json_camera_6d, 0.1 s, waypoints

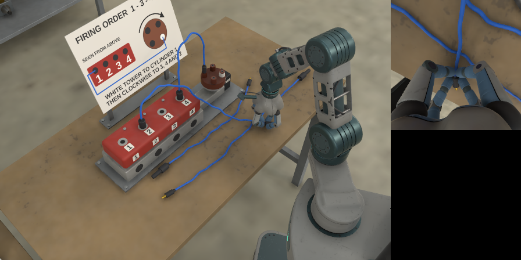R 259 -29 1538, 2 62 78, 76 -52 39, 14, tips 0 -14 153, 12 0 152, 0 19 156, -21 0 156. Base. Camera 1214, -2 -62 -78
{"arm": {"position": [0.259, -0.029, 1.538], "rotation": [-0.650, -0.588, 0.482, 0.760, -0.516, 0.394], "gripper": 0.014, "thumb": [0.000, -0.014, 0.153], "index": [0.012, 0.000, 0.152], "middle": [0.000, 0.019, 0.156], "ring": [-0.021, 0.000, 0.156]}, "base": [0.000, 0.000, 0.000]}

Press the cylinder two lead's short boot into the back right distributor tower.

{"arm": {"position": [0.243, -0.070, 1.516], "rotation": [-0.641, -0.652, 0.405, 0.767, -0.527, 0.365], "gripper": 0.000, "thumb": [0.000, 0.003, 0.143], "index": [-0.015, 0.000, 0.132], "middle": [0.000, -0.018, 0.130], "ring": [0.016, 0.000, 0.130]}, "base": [0.000, 0.000, 0.000]}
